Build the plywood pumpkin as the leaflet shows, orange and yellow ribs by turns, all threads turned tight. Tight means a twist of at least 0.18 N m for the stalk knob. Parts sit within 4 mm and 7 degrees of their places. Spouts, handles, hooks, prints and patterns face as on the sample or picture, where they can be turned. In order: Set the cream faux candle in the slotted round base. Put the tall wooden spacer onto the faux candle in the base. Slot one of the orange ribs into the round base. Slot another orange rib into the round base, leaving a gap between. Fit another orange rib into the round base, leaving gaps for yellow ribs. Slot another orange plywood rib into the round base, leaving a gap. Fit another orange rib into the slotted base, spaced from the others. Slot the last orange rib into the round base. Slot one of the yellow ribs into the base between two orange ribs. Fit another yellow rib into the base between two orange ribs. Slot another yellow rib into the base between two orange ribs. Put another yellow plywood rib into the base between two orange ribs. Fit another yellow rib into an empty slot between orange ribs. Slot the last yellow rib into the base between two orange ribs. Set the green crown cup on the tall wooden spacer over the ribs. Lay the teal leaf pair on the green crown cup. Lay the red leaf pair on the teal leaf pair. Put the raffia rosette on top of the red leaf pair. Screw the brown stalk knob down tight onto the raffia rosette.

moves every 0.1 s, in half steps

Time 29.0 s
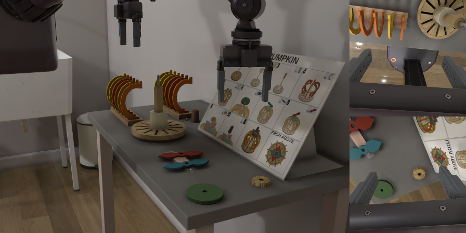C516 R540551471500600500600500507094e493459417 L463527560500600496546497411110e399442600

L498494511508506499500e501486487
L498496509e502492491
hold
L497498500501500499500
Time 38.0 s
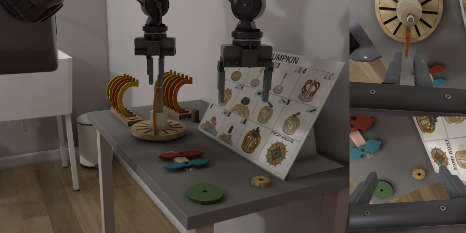C516 R540551471499600500600501507094e493459417 L486548522500600501599500489017e438450573

L522452575499536501500e466470521
L533486604499550501500
L537510621500556500500
L538520627500560500500
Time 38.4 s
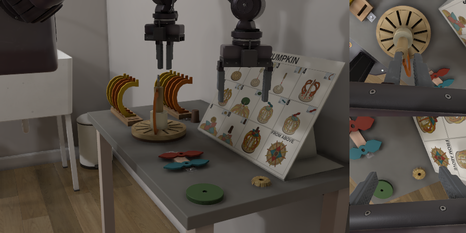C516 R540551471500600500600500507094e493459417 L491543539500600500592500461017e431446579

L539520625500562500500e497520527
L539520625501562499500e506540535
L538520624501560499500e512554537
L532518609500552500500e515554529
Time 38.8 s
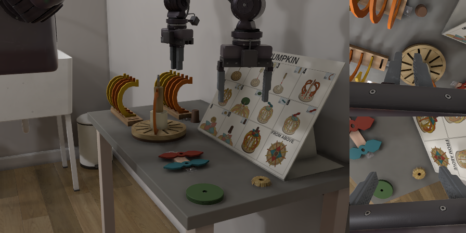C516 R540551471500600500600500507094e493459417 L502548570500600500561500421017e431453586

L524518585500542500500e516544515
L513522549501526499500e514530505
L503526518501512499500e512528505
L497516503
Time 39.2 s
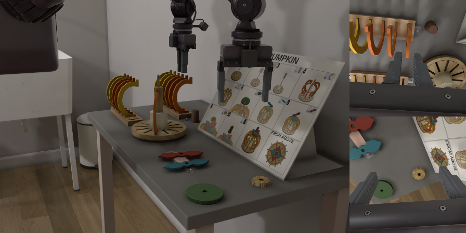C516 R540551471500600500600500507094e493459417 L505553583500600500543500410017e433460590

hold
L499500499
hold
L497502500
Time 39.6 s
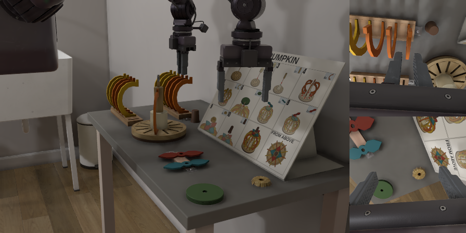C516 R540551471499600500600500507094e493459417 L506554583500600500543500410017e433461590

L496518499
L497536497
L499544499
L497542500500500500483e513542506
